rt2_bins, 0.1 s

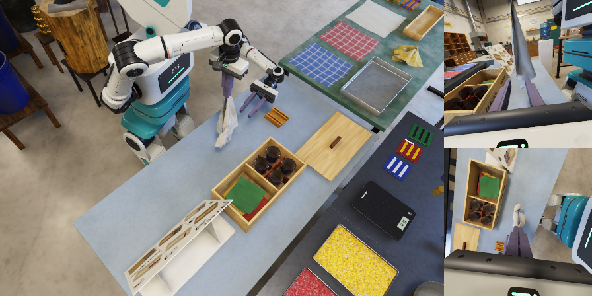R 398 -16 409, 1 0 -100, -100 7 -1, 1. L 429 127 177, -11 -98 -17, -99 11 0, 38. Base. Camera 758 -686 1211, -26 48 -84, 85 53 4

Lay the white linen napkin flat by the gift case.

0 128 128 128 128 128 128 254 128 122 128 127 128 127 179 128 128 128
